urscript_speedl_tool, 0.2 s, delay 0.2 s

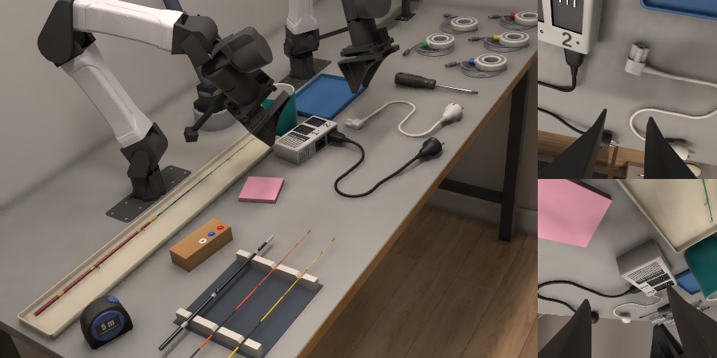R -95 646 1144, 47 80 37, -48 -12 87, 75. L 120 648 1311, 17 95 -24, 63 9 77, 40. Camera 1555, -7 55 83, 99 12 0

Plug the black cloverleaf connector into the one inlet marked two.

halt
